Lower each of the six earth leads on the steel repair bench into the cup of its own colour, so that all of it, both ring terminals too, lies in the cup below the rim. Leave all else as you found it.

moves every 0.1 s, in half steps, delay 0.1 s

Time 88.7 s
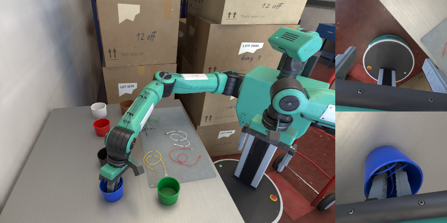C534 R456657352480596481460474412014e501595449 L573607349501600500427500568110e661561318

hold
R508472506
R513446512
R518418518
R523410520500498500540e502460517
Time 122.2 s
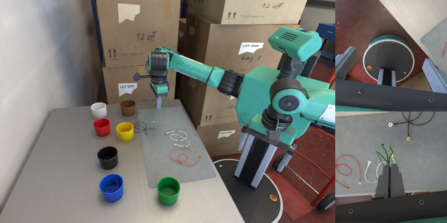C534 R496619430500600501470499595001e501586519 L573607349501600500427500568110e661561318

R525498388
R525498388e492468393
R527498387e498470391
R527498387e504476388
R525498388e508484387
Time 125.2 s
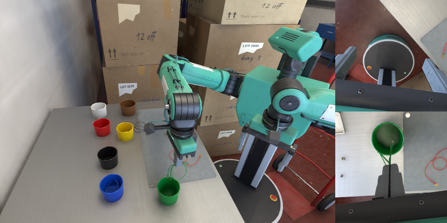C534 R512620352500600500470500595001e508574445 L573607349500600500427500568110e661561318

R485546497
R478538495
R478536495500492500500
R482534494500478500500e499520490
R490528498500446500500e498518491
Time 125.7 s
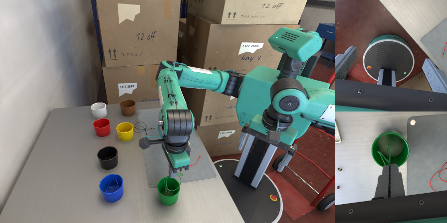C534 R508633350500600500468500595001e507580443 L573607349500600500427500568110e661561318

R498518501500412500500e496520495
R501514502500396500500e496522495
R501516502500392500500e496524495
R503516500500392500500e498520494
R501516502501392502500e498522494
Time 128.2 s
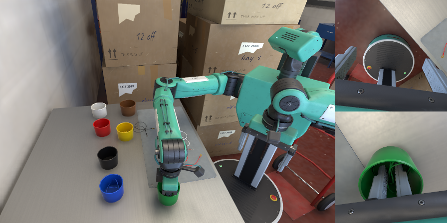C534 R507658350500600500496500400014e503599443 L573607349500600500427500568110e661561318

R501446502
R501420502e509460495
R503406503500500500540
R504410502500500500540
R504428502500500500540
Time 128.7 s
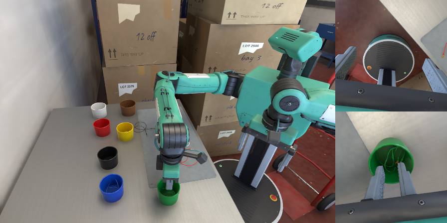C534 R506643350500600500496500400023e504591443 L573607349501600500427500568110e661561318

R501458502500500500526
hold
hold
hold
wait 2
R505500525500490500494
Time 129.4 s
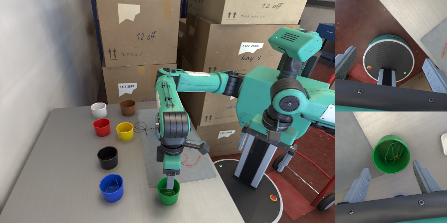C534 R507633350500600500496500400070e505587443 L573607349500600500427500568110e661561318

R509502550500478500500
R514504580500470500500e469502571
R519504602500464500500e466502590
R520504612500462500500e467510600
R521506614500462500500e473514597
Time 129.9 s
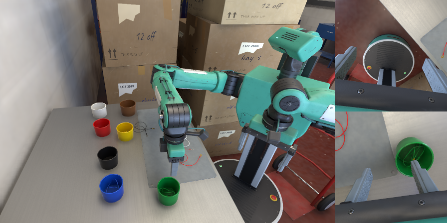C534 R509634365500600500516500401064e499588457 L573607349500600500427500568110e661561318

R522514611503462500500e479516598
R520524606503462500500e485518592
R518546595502462499500
R515568579502462499500
R510578552502462499500
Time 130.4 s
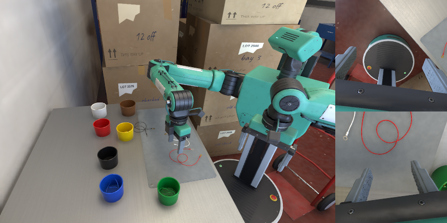C534 R514640393500600499549500413064e494592483 L573607349500600500427500568110e661561318

R507572526500464500500
R503556510501470502500
R503540503501476502500
R503520500500486500500
R503506500
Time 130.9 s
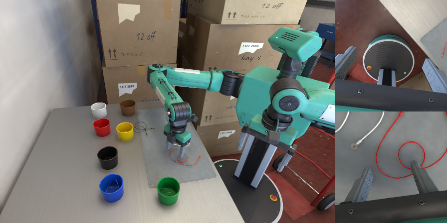C534 R515657400499600500572500431064e493601490 L573607349501600500427500568110e661561318

hold
hold
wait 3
R504498499
hold
hold
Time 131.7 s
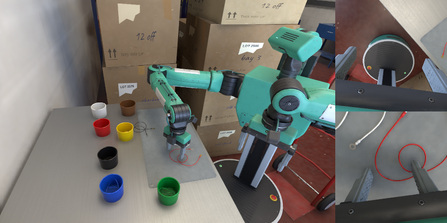C534 R516658400500600500574500433064e493602490 L573607349501600500427500568110e661561318

hold
R500500500
R500504500
R503508500
R503510500e500496494
R503510500500498500500e500496494
R502510499e501504492
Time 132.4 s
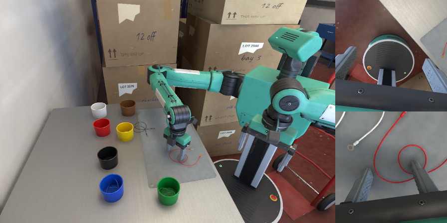C534 R516660400500600500574500433064e493602490 L573607349501600500427500568110e661561318

R503498500500500500500e500502494
hold
hold
hold
hold
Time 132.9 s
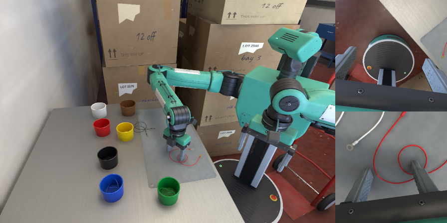C534 R516660400500600500574500433064e493601490 L573607349501600500427500568110e661561318

R501498502
R501498502500500500460
R501498502500500500460
R501498502500500500460
R502498499500500500490
R502498499500500500490
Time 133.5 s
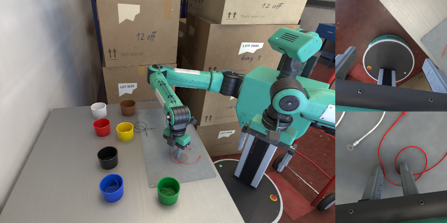C534 R516660400500600500574500433023e493602490 L573607349501600500427500568110e661561318

R503498500501500502472
hold
hold
hold
hold
R503474500500504500500
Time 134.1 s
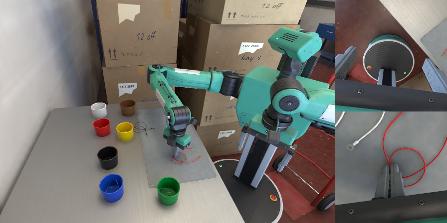C534 R516660400500600500574500433001e493601490 L573607349501600500427500568110e661561318

R503448500500510500500
R503418500500514500500
R503398500498514501500
R503388503498516501500e506452498
R500388503500516500500e507448496
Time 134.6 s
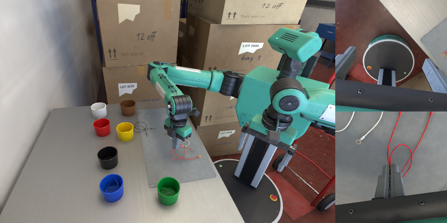C534 R516645400500600500568500427001e493596490 L573607349501600500427500568110e661561318

R491388505500516500500
R484392509500516500500
R469398516500516500500
R454406524502516499500e509466513
R437420531500516500500e514456525
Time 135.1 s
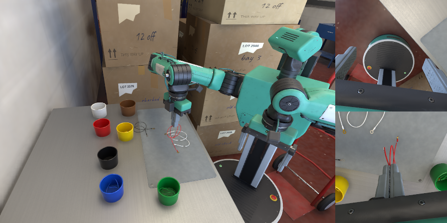C534 R511617402500600499556500417000e495585490 L573607349501600500427500568110e661561318

R422434535500516500500e517452532
R410454540500516500500e515464532
R406470541500516500500e507488526
R402484542501518502500e501504520
R400492544501518502500e499512517
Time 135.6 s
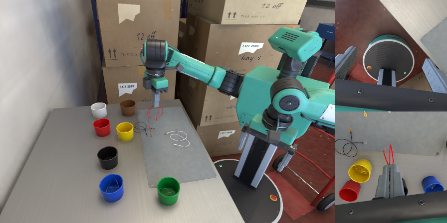C534 R490602411501600500544499410000e499576499 L573607349500600500427500568110e661561318

R400496544500516503500e499510514
R400498544498516501500e498508507
R402498542500516500500e497506497
R402498542501516502500e498502489
R401498541500516503500e497498481
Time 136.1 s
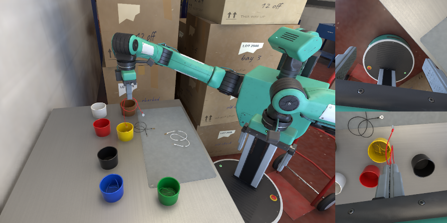C534 R463601422501600499529499404000e499578502 L573607349501600500427500568110e661561318

R403498541500516503500
R408498540500516503500
R415500536501516502500
R428498530501516502500
R441498524501516502500
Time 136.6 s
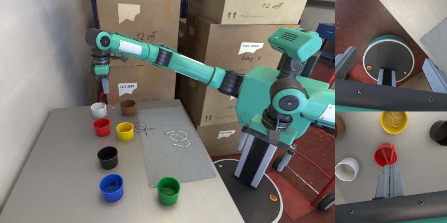C534 R437601433501600499515499401000e498578496 L573607349501600500427500568110e661561318

R456498517500514503500
R471498512500510503500
R487498506
R498498501501502502500
hold
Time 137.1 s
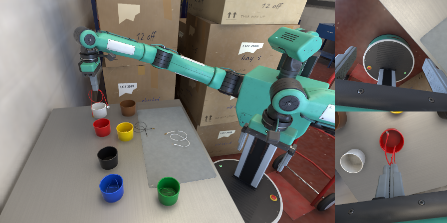C534 R426601438500600499504499400000e498577489 L573607349501600500427500568110e661561318

hold
hold
R503498500
hold
hold
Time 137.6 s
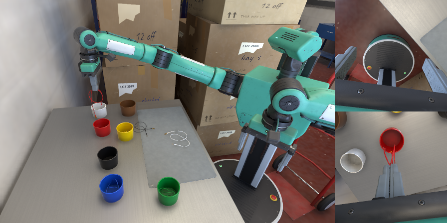C534 R425601438500600500504500400000e498577489 L573607349501600500427500568110e661561318

hold
R506496500
hold
hold
hold
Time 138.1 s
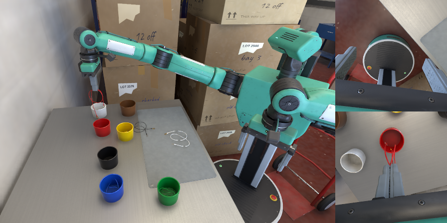C534 R426601438500600500504500400000e498577489 L573607349501600500427500568110e661561318

hold
hold
hold
hold
hold
hold
